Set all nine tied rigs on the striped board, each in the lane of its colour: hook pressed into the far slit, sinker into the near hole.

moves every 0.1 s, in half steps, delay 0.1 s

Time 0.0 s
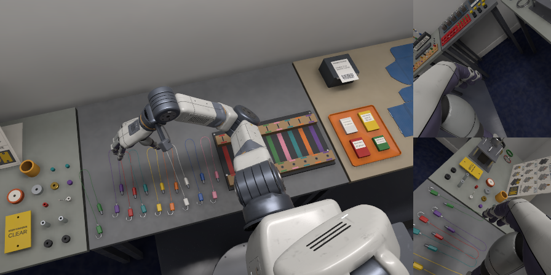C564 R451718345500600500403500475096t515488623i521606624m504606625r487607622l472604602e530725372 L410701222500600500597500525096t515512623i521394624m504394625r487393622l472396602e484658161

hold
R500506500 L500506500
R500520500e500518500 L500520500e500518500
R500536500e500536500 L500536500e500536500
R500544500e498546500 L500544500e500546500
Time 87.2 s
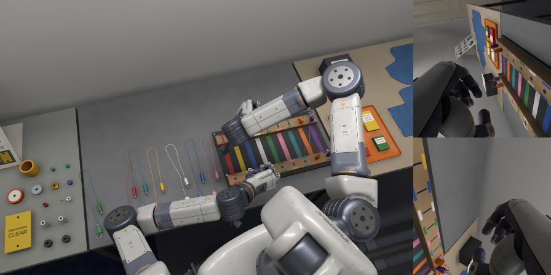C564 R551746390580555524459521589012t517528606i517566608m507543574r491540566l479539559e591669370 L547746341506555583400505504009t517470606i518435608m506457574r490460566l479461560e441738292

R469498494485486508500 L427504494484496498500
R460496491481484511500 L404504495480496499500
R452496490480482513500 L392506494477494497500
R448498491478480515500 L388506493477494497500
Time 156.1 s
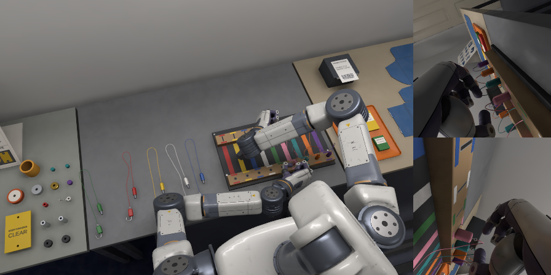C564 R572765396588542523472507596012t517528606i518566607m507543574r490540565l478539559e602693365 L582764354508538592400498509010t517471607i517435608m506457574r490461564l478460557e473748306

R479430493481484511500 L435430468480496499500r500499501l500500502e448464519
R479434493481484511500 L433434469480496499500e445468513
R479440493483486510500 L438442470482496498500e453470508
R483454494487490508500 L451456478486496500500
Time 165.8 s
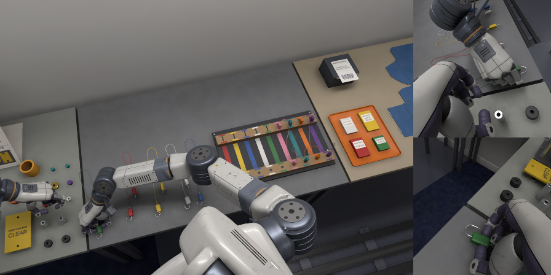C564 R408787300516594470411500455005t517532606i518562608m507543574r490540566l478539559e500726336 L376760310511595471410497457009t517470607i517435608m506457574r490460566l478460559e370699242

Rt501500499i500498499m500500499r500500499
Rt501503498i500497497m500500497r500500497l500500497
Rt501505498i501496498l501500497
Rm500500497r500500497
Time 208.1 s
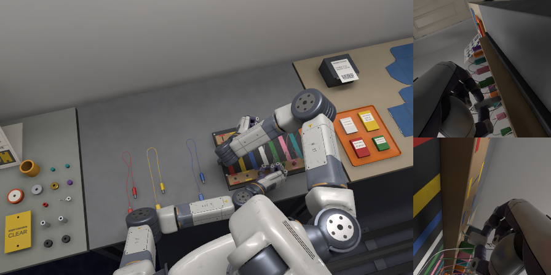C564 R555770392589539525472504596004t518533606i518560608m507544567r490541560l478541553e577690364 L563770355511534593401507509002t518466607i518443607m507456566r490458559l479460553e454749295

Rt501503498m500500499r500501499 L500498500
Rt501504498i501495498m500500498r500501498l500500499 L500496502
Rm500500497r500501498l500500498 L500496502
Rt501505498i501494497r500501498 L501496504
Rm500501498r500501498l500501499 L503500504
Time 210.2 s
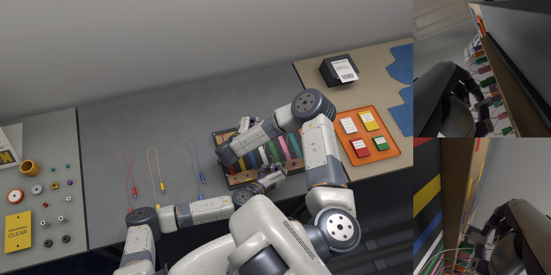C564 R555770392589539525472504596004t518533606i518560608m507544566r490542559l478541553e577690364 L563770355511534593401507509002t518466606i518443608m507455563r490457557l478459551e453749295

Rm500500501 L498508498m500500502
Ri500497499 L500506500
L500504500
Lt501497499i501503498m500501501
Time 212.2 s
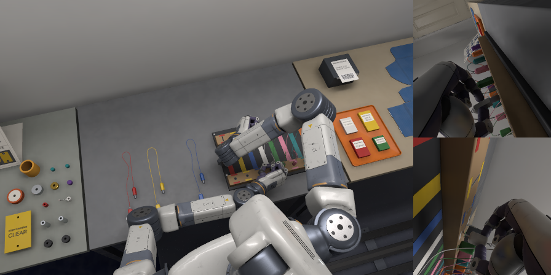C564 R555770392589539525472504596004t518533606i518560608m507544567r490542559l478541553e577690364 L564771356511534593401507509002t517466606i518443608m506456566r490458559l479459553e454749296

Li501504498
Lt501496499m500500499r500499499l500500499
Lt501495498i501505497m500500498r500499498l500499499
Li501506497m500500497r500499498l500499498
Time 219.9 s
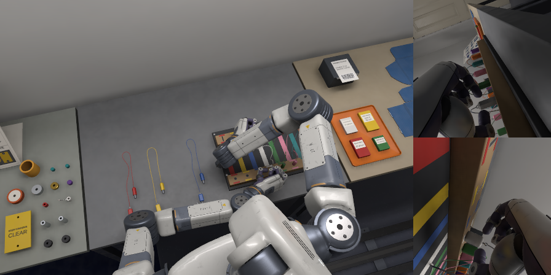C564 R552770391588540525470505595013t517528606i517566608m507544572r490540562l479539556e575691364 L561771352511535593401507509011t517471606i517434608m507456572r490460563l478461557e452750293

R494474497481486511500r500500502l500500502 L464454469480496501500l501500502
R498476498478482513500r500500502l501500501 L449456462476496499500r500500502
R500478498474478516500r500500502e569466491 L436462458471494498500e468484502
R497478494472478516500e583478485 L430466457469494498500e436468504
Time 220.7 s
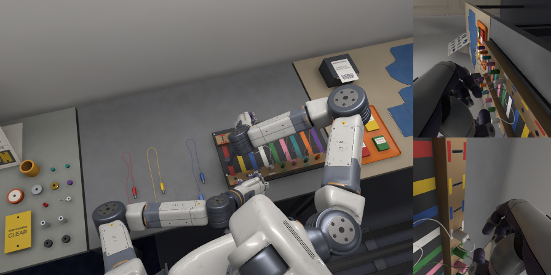C564 R548762388571564530444525579012t517528606i517566608m507543574r490540566l479539559e598681360 L538757335506565576400510500009t517470606i517435608m507457574r490460566l479461560e432739296

R480484474472478518500 L430474459467494498500
R478484473472478518500 L431478467467494498500
R476484471472478518500 L432482475470494500500
R474484469472476516500 L432490489470494500500
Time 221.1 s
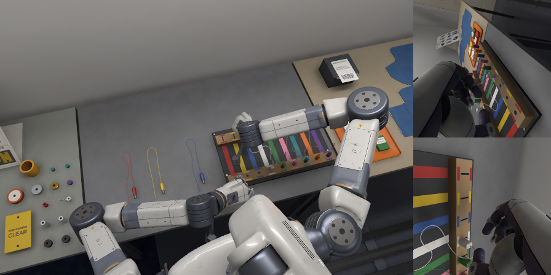C564 R544759382558577526429532563012t517528606i517566608m507543574r490540566l479539559e608678356 L524752326505580560401511494009t517470606i517435608m507457574r490460566l479461560e419732294

R473484467472478516500 L432496501470494500500
R471482465472478518500 L431504515469494498500
R469480462472478518500 L432508523467494498500
R464478460472478518500 L433510527467494498500
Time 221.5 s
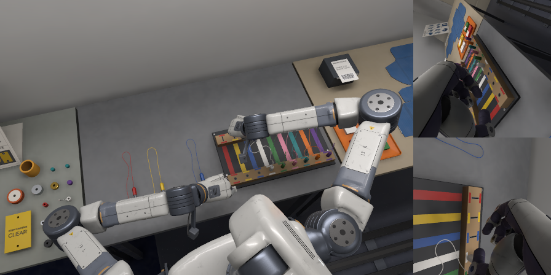C564 R538756375544588518416533544012t517528606i517566608m507543574r490540566l479539559e614676353 L510752326503591542401509488009t517470606i517435608m507457574r490460566l479461560e407722289

R462480457472478518500e505490495 L435508527470494500500
R460486455472478518500 L437510525470494500500
R457492451472478516500 L439510524469496498500
R455502448472478516500 L441510524469496498500
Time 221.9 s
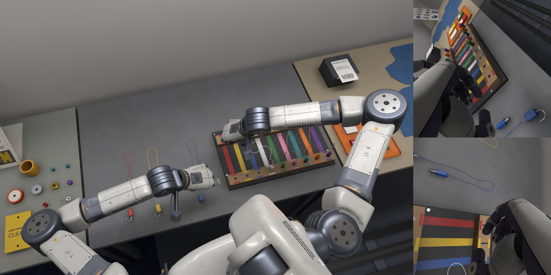C564 R529753366531595507407529524012t517528606i517566608m507543574r490540566l479539559e615675351 L497755331502598522402506482009t517470606i517435608m507457574r490460566l479461560e399713284

R450512444472478518500 L441510524469494498500
R448524440472476518500 L442510522470494500500
R445528439472476516500 L444510522470494500500
R443532435472478516500e460534521 L446510521469494498500e499488504
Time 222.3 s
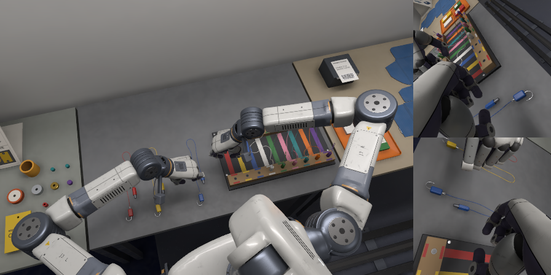C564 R519756354520598493402521503012t517528606i517566608m507543574r490540566l479539559e612679354 L486757335503600501403503478009t517470606i517435608m507457574r490460566l479461560e395710281

R443536433472478518500e458540520 L446510521467494498500
R447542438474480518500 L448510521470496500500
R454548444474480516500 L452510520472496500500
R466550456478484513500 L458508518478496499500
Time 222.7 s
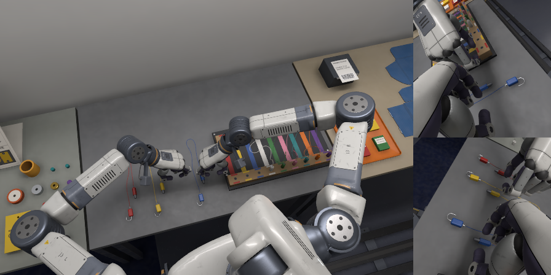C564 R507763340512596477401509486012t517528606i517566608m507543574r490540566l479539559e603687358 L475758338504598480403499474009t517470606i517435608m507457574r490460566l479461560e395708282

R475548467483488510500 L466508515484496498500
R485538478491492507500 L473506510490498499500
R492528485 L482504504494500501500
hold
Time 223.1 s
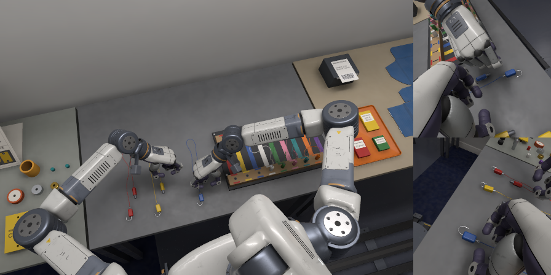C564 R502772333508594467403501477012t517528606i517566608m507543574r490540566l479539559e598698359 L468760340506595470404497472009t517470606i517435608m507457574r490460566l479461560e396708284

R500504498500500500500 L498500502
hold
hold
hold
R496510497
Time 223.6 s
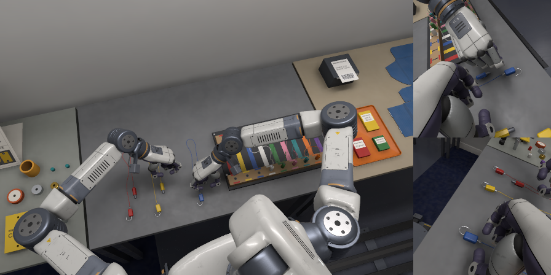C564 R502773333508594467403500477012t517528606i517566608m507543574r490540566l479539559e598700359 L468760341505595469404497472009t517470606i517435608m507457574r490460566l479461560e396708284

R491520491
R484532486
R480540485498498500500e470520504
R480546485
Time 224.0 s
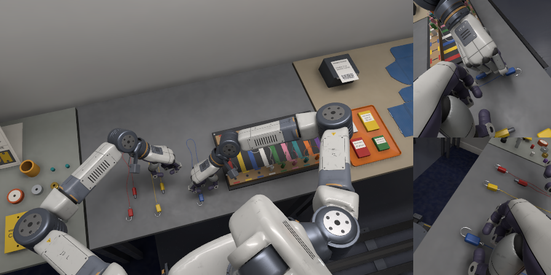C564 R500777331508594467403500477012t517528606i517566608m507543574r490540566l479539559e595702359 L468760341505595469404497472009t517470606i517435608m507457574r490460566l479461560e396708284

R484546486
R490538489
R497526496
R500518498
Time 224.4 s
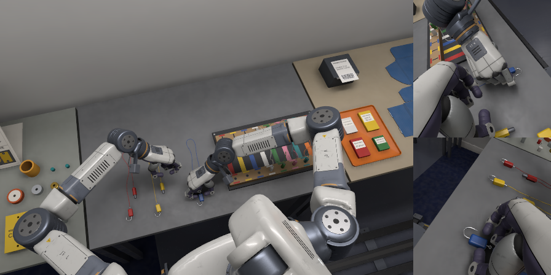C564 R497786329508594467403500476012t517528606i517566608m507543574r490540566l479539559e590707359 L468760341505595469404497472009t517470606i517435608m507457574r490460566l479461560e397708284

R500510502
R500506500
R500502500
hold
R500502500
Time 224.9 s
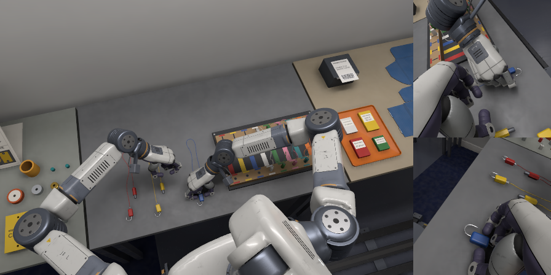C564 R497787329508594467403500476012t518528606i517566608m507543574r490540566l479539559e590708359 L468760341505595469404497472009t517470606i517435608m507457574r490460566l479461560e397708284

hold
Rt500505500i501495500
hold
Ri501495500
Ri500495500
Rt499499500i499500500
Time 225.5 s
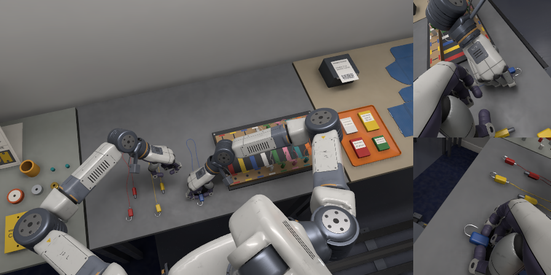C564 R497787329508594467403500476005t518532606i518561608m507543574r490540566l479539559e590708359 L468760341505595469404497472009t517470606i517435608m507457574r490460566l479461560e397708284

Ri500499499
Rt500502498i501497498m500500497r500500497l500500498
Rt500504498i501495498
Rm500500497r500500497l501500497
Rt500503500i500496499m500500497r500500497
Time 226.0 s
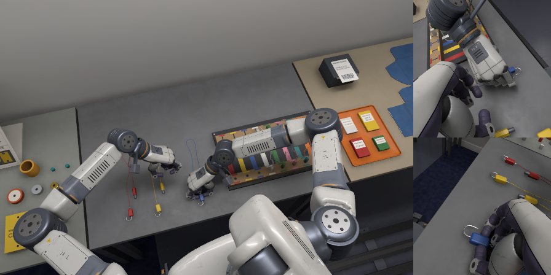C564 R497787329508594467403500476004t518532605i519559607m507543572r490540564l479539558e590708358 L468760341505595469404497472009t517470606i517435608m507457574r490460566l479461560e396708284

Rt500501500i500497500m500500497l501501498
Rm500500497r500500497l500500498
R500500500t500502499m500500497r500501498l500500498
R500498500i501496498r500501498l500501498
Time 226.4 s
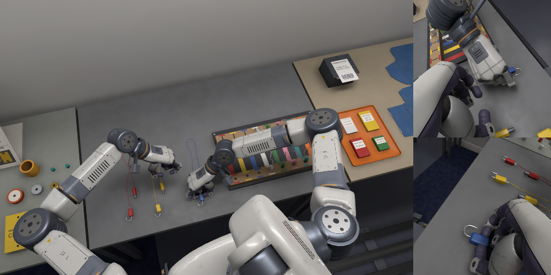C564 R497787329508594467403500476004t518533606i518559608m507544568r490540561l479540555e590708358 L468760341505595469404497472009t517470606i517435608m507457574r490460566l479461560e397708284

R500488500t500503499i501495498m500501497r500501498l500501498
R502474502t500501499i500497498r500501498
R505456507502502500500m500501500r500501499
R510436513504502497500r500501501e519452508
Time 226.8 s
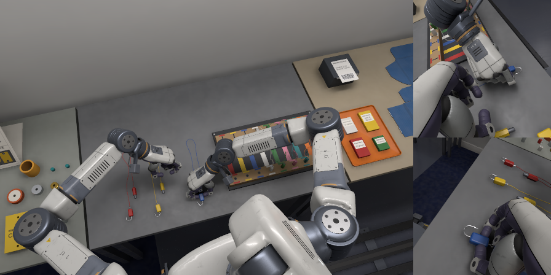C564 R497785329508594467403500476004t518533606i518560608m507544564r490541558l479540553e590707359 L468760341505595469404497472009t517470606i517435608m507457574r490460566l479461560e396708284

R520426526505506495500m500500502l500500501e527438506 L502502500
R528424543509508495500e534434501 L508504503
R538430559515512492500i501496498 L519508508
R546440575519514489500t500502499i501495498m500500499r500500499l500501499 L532512514
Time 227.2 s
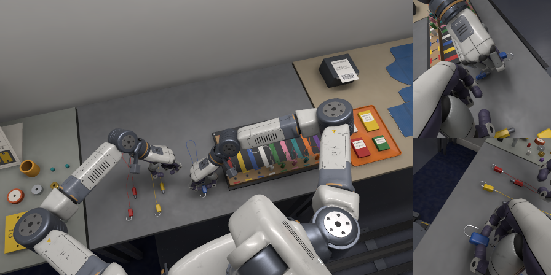C564 R501771334509595470402503480004t518533606i518560608m507545566r490542559l478540553e596696360 L468760341506595469404497472009t517470606i517435608m507457574r490460566l479461560e397708284

R554448586519516487500t500503499m500500498r499501498 L545518518
R554454590519518487500i501494497m500500497l500501498 L551520521500502500500
R553456592520518487500i501495498r500501498e538452483 L554524523e521510521
R553456592520516487500t500501499i500497499r500500499e536454483 L553526521
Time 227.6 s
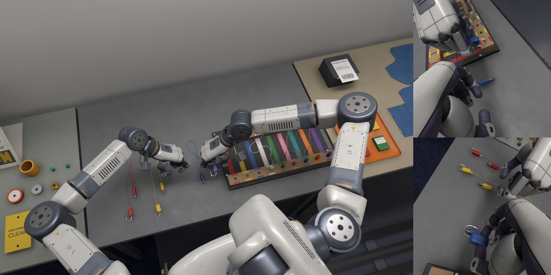C564 R511760350514597482401512492004t518533606i518559608m507545564r490543557l478541552e606686357 L476763344505595469404497473009t517470606i517435608m507457574r490460566l479461560e402711290

R553454592520516487500m500500502r500499501l501499501e528464484 L547526520
R553454592520516487500r500499502l501499502e526470484 L543530519500502500500
R550458586521516489500m500500503e524472485 L534530516
R544464575519514489500r500500501e517474488 L528530512
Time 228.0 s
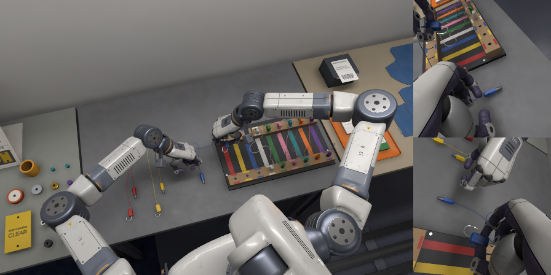C564 R522751370521598494402521506004t518533606i518560608m507545565r490542558l478541552e612678354 L486769348505595469404497474009t517470606i517435608m507457574r490460566l479461560e409714297

R534472560513510490500 L519526510
R522480542509506493500 L513518506500502500500
R513488524506504497500 L506510503
hold
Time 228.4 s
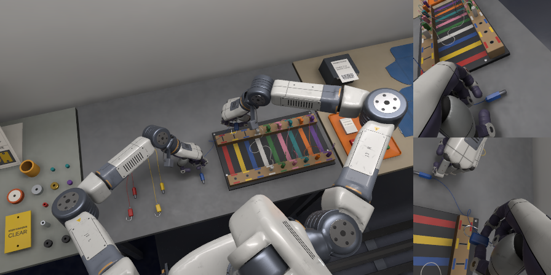C564 R529745383526596501405526515004t518533606i518560608m507544566r490542559l479541553e614674352 L490774350505595469403497475009t517470606i517435608m507457574r490460566l479461560e413716300

R502498502
R500500500
hold
hold
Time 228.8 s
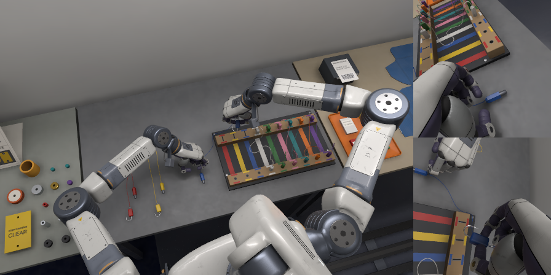C564 R530744384526596502405526517004t518533606i518560608m507544566r490542559l479541553e615674351 L491774350505595469403496475009t517470606i517435608m507457574r490460566l479461560e414717300

hold
hold
hold
L506508499
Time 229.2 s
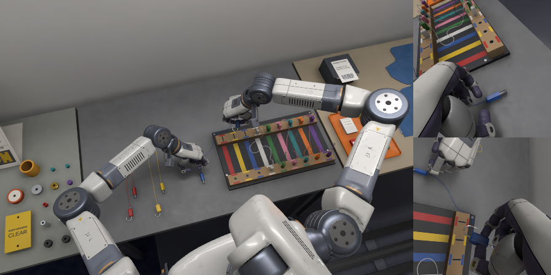C564 R530745384526596502405526517004t518533606i518560608m507544566r490542559l479541553e615674351 L491774350505595469403497475009t517470606i517435608m507457574r490460566l479461560e414717300

L514516496500498500500
L521528491500496500500
L525534491
L525540491502496500500
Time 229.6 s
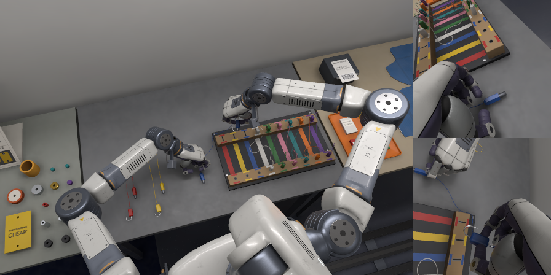C564 R530745384526596502405526517004t518533606i518560608m507544566r490542559l479541553e615674352 L493777350505595469404496474009t517470606i517435608m507457574r490460566l479461560e415718300

L521540493
L511536494
L506526497
L502518500
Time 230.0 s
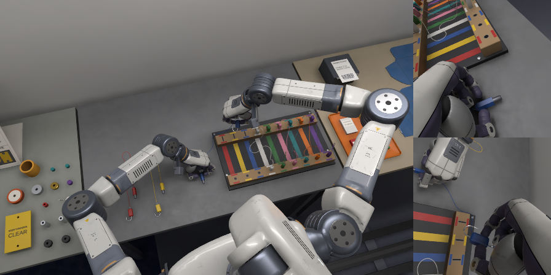C564 R530745384526596502405526517004t518533606i518560608m507544566r490542559l479541553e615674352 L497785348506595470404497472009t517470606i517435608m507457574r490460566l479461560e417723299

L500512500
hold
hold
hold
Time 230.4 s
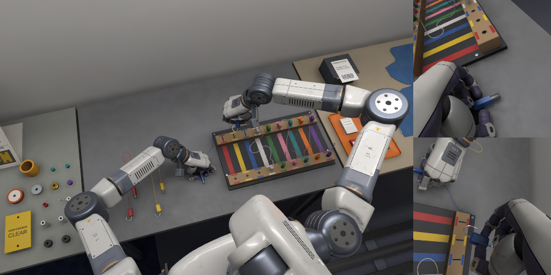C564 R530745384526596502405526517004t518533606i518560608m507544566r490542559l479541553e615674352 L497787348506595470404497472009t517470606i518435608m507457574r490460566l479461560e418724299

Lt500496500i500505500
hold
Lt500496500i501505500
Li500505500
Lt500502500i500501500
